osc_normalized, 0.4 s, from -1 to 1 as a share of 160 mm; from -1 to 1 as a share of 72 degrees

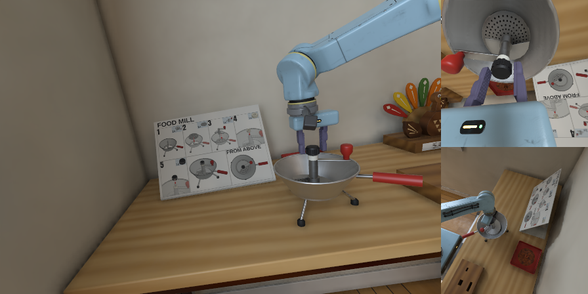R 452 337 166, 1 0 -100, 1 100 0, 42. Camera -30 531 338, 96 3 -26, -2 -99 -17

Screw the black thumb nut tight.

[-0.091, -0.038, 0.000, -0.008, 0.000, 0.642, -0.16]
